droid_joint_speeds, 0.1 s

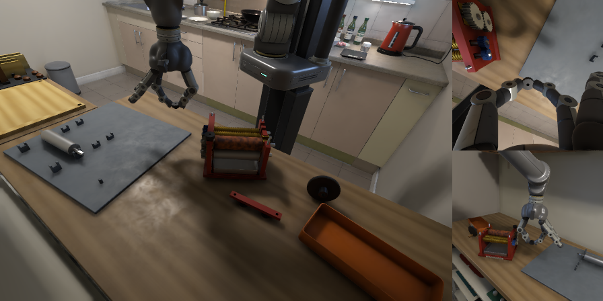R joints -57 31 -55 114 15 62 6, 529 100 158, -1 0 -100, 79 -61 0, 17, tips 0 -20 175, 30 121 160, 0 20 178, -30 126 155. Torso joints 792. Base. Camera 745 682 480, -45 -62 -65, -84 54 7

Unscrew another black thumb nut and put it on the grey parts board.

[0.23, 0.47, 0.15, 0.08, 0.72, -0.34, 0.54, 0.99, 0.000, 0.000, 0.000, 0.000, 0.000, 0.000, 0.000, 0.000, 0.000, 0.000, 0.000, 0.000, 0.000, 0.000, 0.000, 0.00]
